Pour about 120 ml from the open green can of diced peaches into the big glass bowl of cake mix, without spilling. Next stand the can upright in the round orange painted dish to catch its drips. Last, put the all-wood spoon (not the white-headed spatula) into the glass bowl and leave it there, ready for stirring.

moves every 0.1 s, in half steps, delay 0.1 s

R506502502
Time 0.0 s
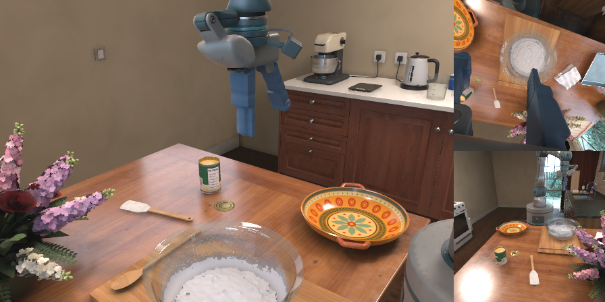C521 R510551404501600500434500425090e608466388

R504504508
R505510521
R508522543497502501500
R511532567494506500500
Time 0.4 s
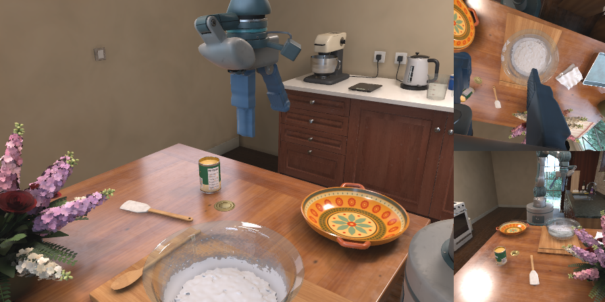C521 R510552407501600500434500425090e607466389

R511542591487514502500
R512548608480522502500
R513552615472532503500
R513552617465542505500
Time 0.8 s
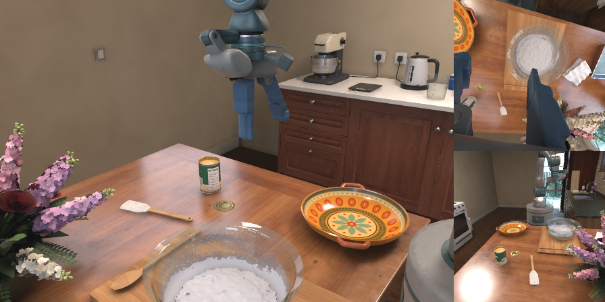C521 R512560425500599488426492433090e603467394

R512552612460548505500
R511550610459552507500
R510548607461554510500
R510546605464554511500
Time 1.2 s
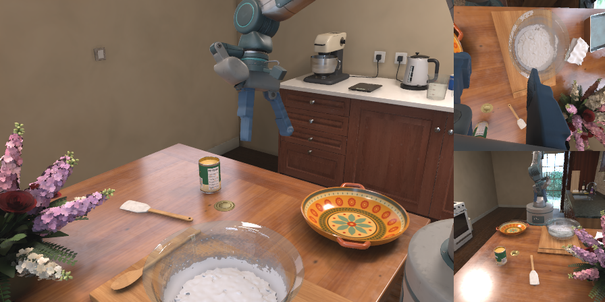C521 R513570448488592462410474466090e594472409

R508546604467556510500
R507544602467556510500
R505544603468558512500
R505544601470558513500
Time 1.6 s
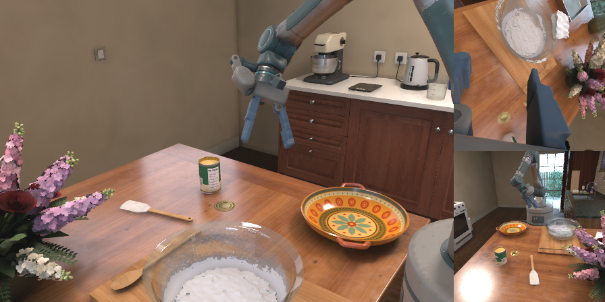C521 R513579469464579450407465510090e591479428

R505544601470560513500
R503544601471560511500
R503544602473560512500
R501542602475560512500
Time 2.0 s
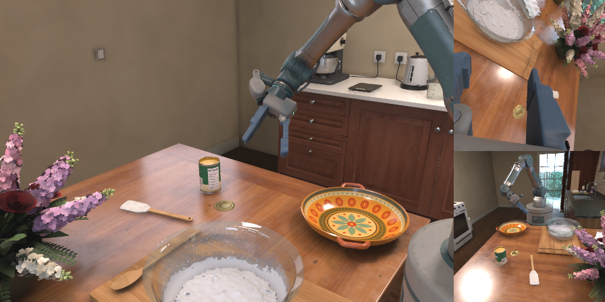C521 R514588491439565455423465554090e593488444

R503542601476562513500
R503542601477564511500
R504542599477564511500
R504542599477562511500
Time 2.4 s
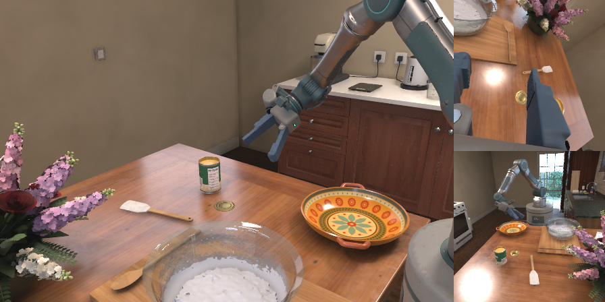C521 R514596512419553475456473586090e596497456

R503542601477562511500
R503542601477564511500
R503548602478564509500
R502558606480562510500
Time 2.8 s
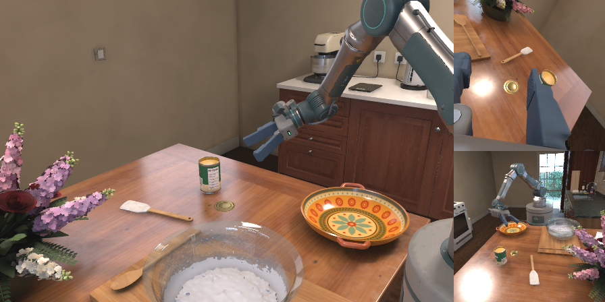C521 R515605534411544505499487599090e598505464

R495572606483554507500
R485586599487542506500
R476590576492528504500
R470588551497516503500
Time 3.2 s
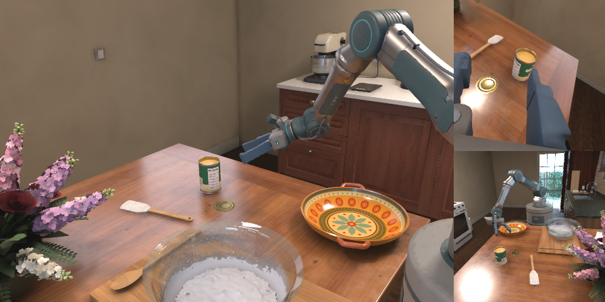C521 R514620556414542529532499595090e595518472

R470570526
R474552508
R482530498
hold
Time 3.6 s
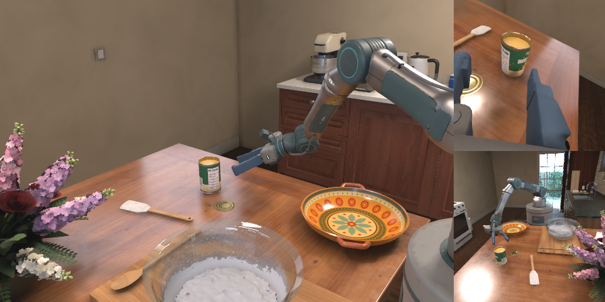C521 R510633563415542533536500593090e591533477

hold
hold
hold
R491508497
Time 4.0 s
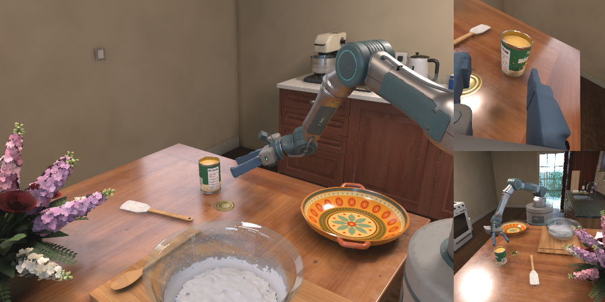C521 R509634563415542533536500593090e590534478

R479516499
R465528503
R457532508
R450536510
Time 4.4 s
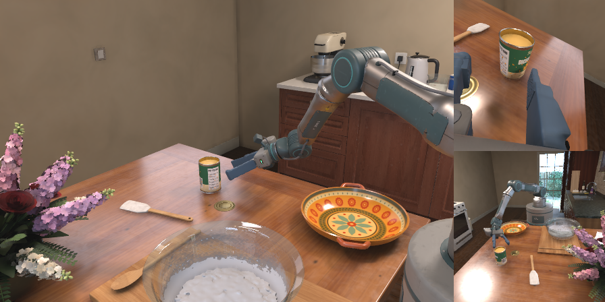C521 R504638564415542533536500593090e587538478

R446532511500500500500
R446524509
R453514507500500500500
R458504505
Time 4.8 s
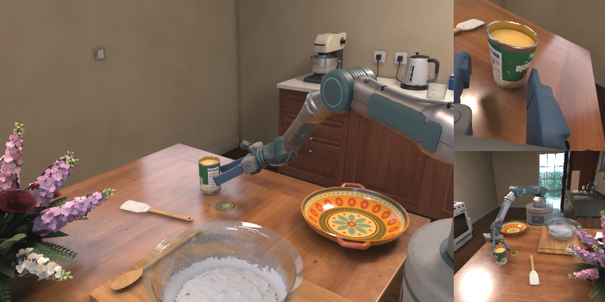C521 R493644568415542532536500593090e582550479

R465500505
R468498500
R476500496500500500494
R487500489
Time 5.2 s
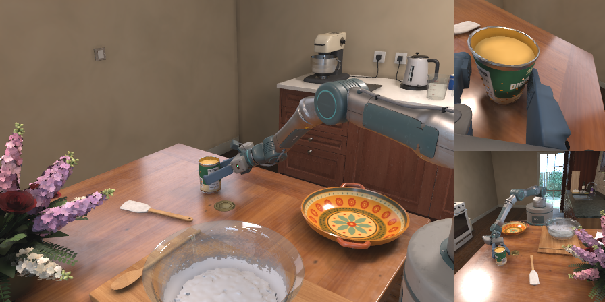C521 R485644571415542532536500593090e578557478

R498504480498498499489
R504508476
R505510474498500499494
R505510472
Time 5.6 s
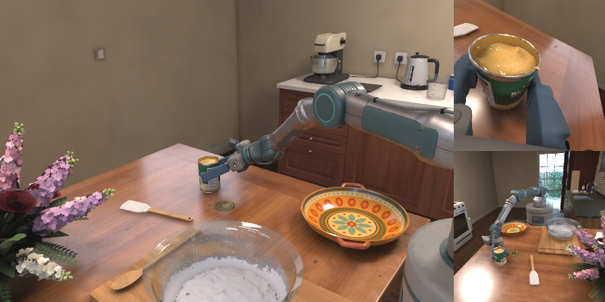C521 R483643572415542532535499594080e577559478

hold
R507512473
hold
R507512475496498499500
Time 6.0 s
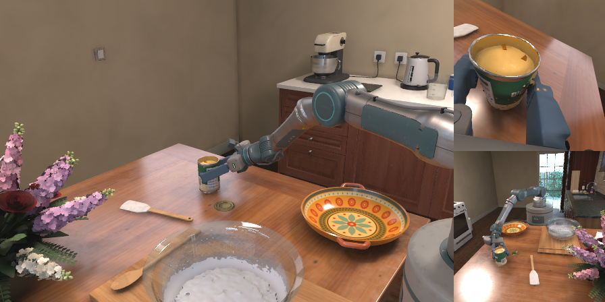C521 R483643572415542533536500593080e577558477

R506512477496498499490
hold
R508512477
hold
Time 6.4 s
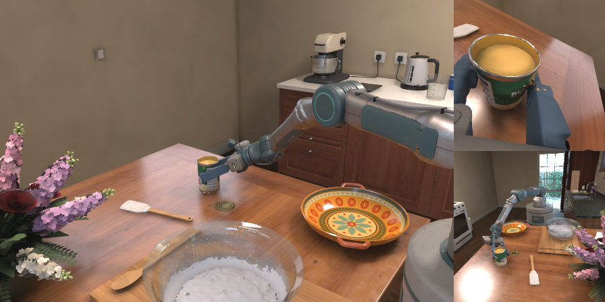C521 R482643572415542533536500593079e577558477

hold
hold
R508512475
R508510475
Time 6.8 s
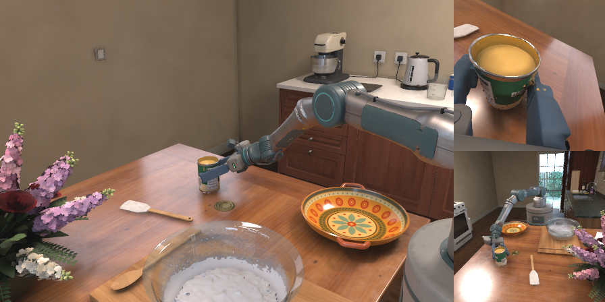C521 R482643572415542533536500593079e577558477

R508508475
R508502477
R506496477
R505484479
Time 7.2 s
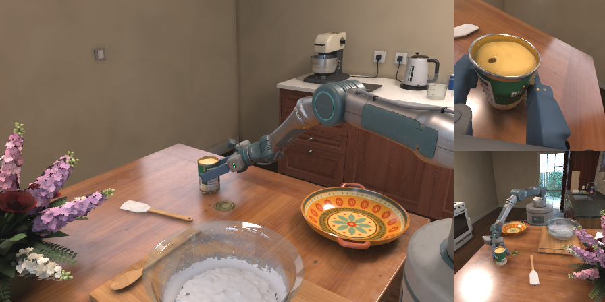C521 R483643571415542532536500593079e577558477

R505474480
R507474479
R510478478
R509478480
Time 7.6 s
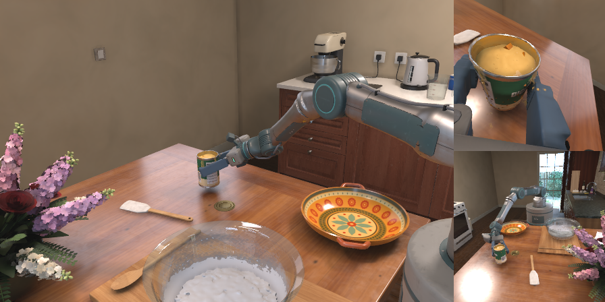C521 R482637571415542533536500593079e577553477

R507482479
R507488481
R507494479
R507500481
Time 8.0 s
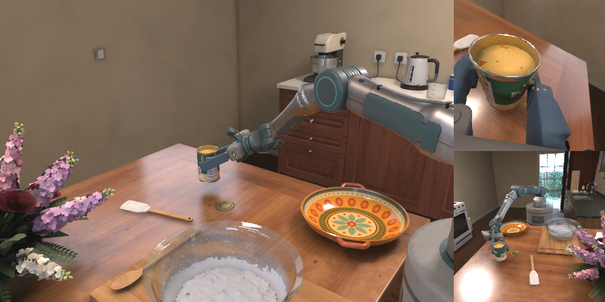C521 R483633571415542532536500593079e577549476

hold
hold
hold
hold
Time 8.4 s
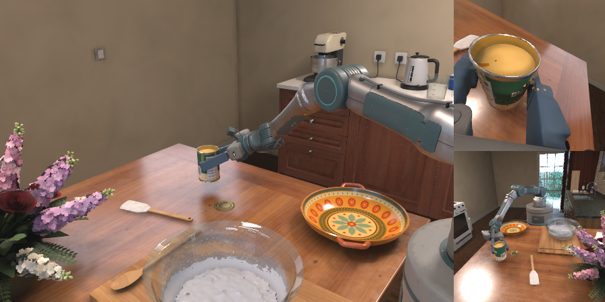C521 R483632571415542532536500593079e577548476

hold
R506504483497500501500
hold
hold
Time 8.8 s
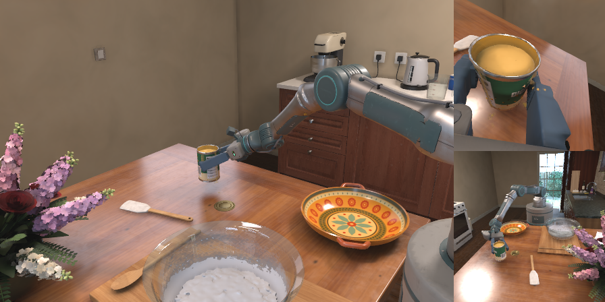C521 R483632571415542533536500593079e577548476

hold
hold
hold
hold
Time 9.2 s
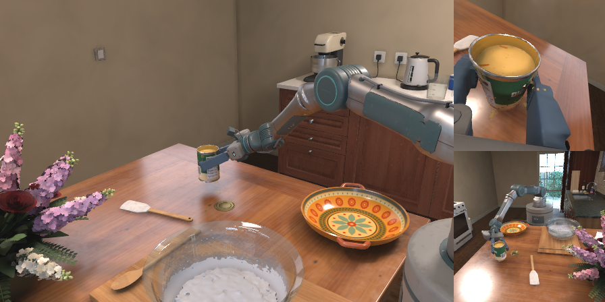C521 R483632571415542533536500593079e577548476

hold
hold
hold
hold
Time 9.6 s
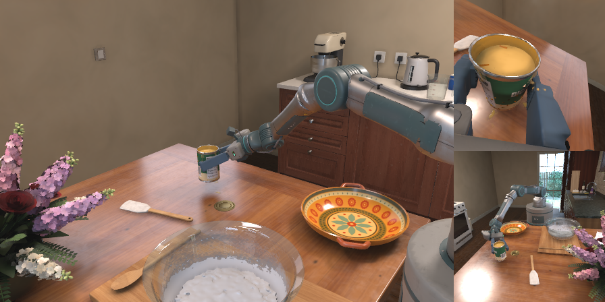C521 R483632571415542533536500593079e577548476

R505504480
hold
hold
hold
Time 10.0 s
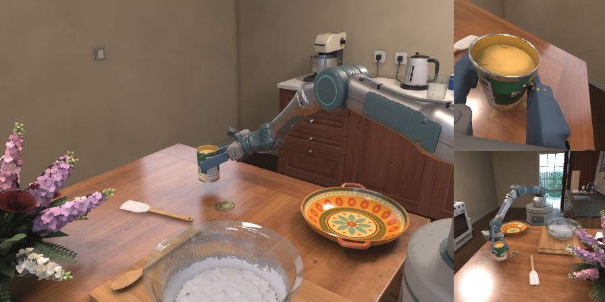C521 R483632571415542533536500593079e577548476

hold
R506500477
R507494468
R508486458497498501500
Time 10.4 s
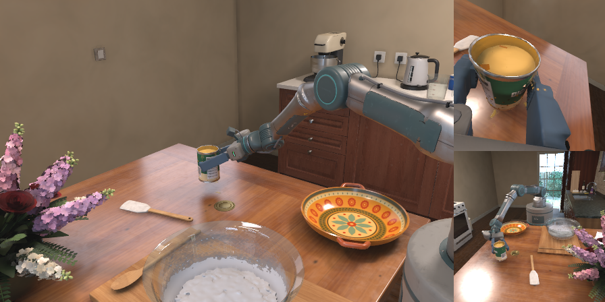C521 R483632570415542533536500593079e577547476

R507480449497496501500
R506470439498492499500
R503462429498488499500
R503450418498484499500
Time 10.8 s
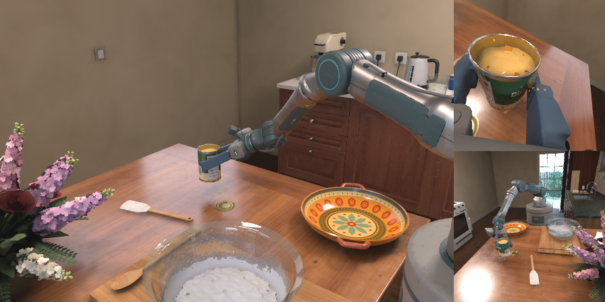C521 R484627562415542530534500594079e577538473

R502446408499478502500
R500440401499468502500
R498442394497460501500
R497444391498458499500
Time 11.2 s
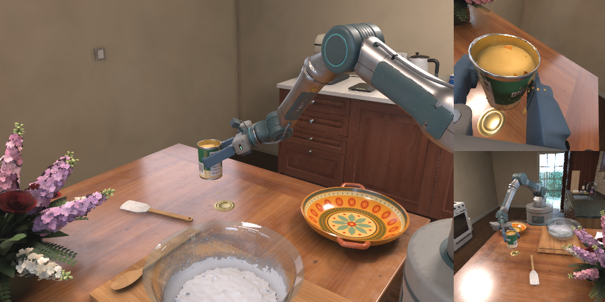C521 R484617544411542516518500598079e579524468

R499450387498458499500
R499454386500456500500
R500460384499456502500
R501464382497456501500
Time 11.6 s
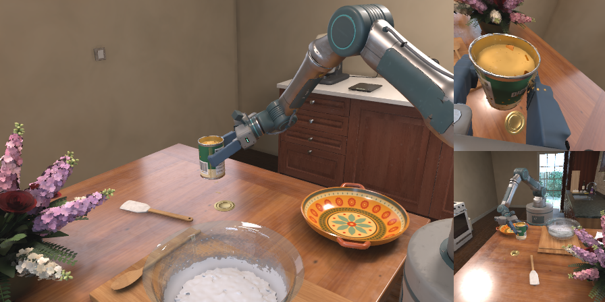C521 R484607523410542491490499599079e581514463

R501468380498456499500
R502474378498456499500
R502478376500456500500
R504486372498456499500
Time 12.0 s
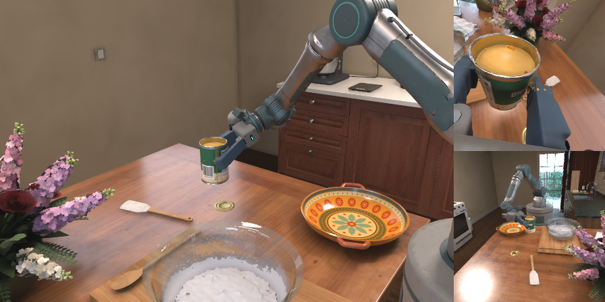C521 R484601500416542466462500593079e580508458

R504488372498458499500
R506494371498458499500
R506496371498456499500
R506500371500456500500
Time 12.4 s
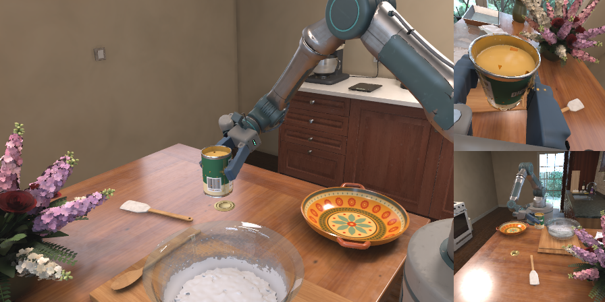C521 R485599475429542444438500578079e576504452

R508504372498456499500
R511504370498458499500
R512504373498460499500
R511504375500464500500
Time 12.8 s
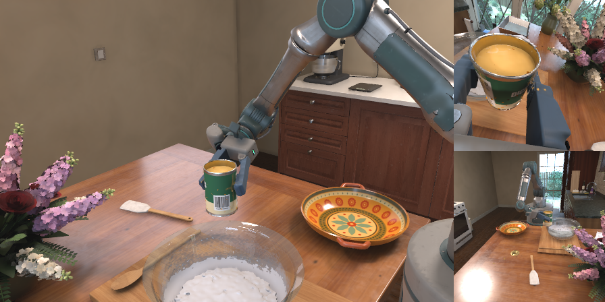C521 R487600450448542426418500557079e570502446

R511504381500468500500
R512502390498476499500
R512502403498482499500
R511502419498488499500
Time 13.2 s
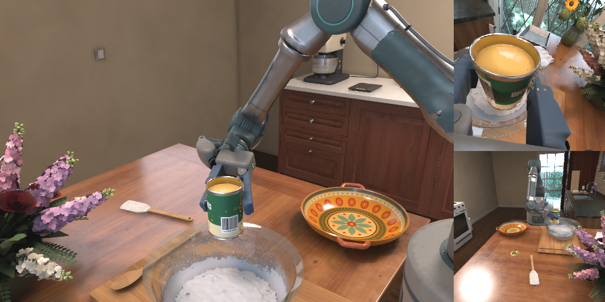C521 R489600427463542417409499540079e565500438

R509502436501494498500
R507500454
R509498469503498497500
R506498487508498496500
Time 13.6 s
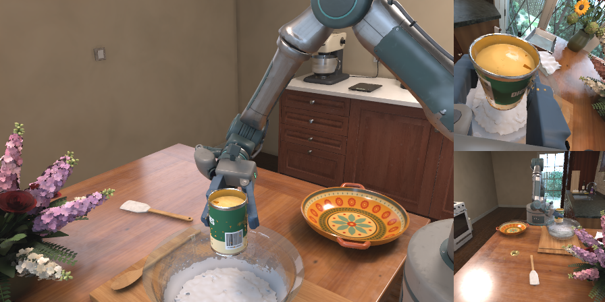C521 R490601415466542416407499537079e563497431

R506500502513500494500
R506504508517500493500
R508508509520500490500
R508512509522500491500
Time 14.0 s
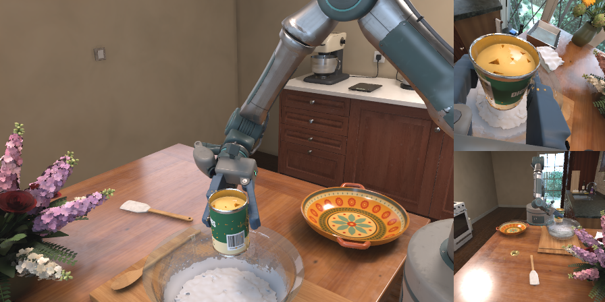C521 R491601416469551420407499536079e565494428

R506514508522502491500
R506516508522502491500
R506518506520500490500
R506514506518500491500
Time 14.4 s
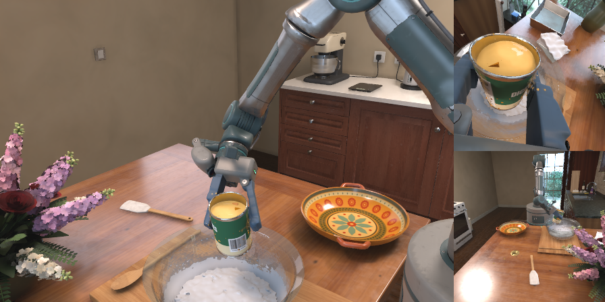C521 R492605417472565429407499536079e567490424

R505512504515500493500
R505510504515500494500
R505508504515500494500
R505506504513500494500
